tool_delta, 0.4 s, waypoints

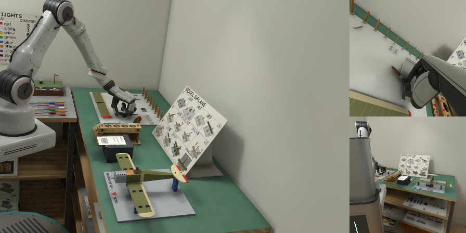R -153 788 1805, 10 99 -3, 98 -9 17, 0, tips 25 56 152, 26 78 158, 9 64 91, -14 61 81, -31 59 74. Base. Camera 793, 6 38 92, 99 -16 0

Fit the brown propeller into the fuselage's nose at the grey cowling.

R500499496500500500500t501511496i504483488m500500498r500501498l501501499 B500500500
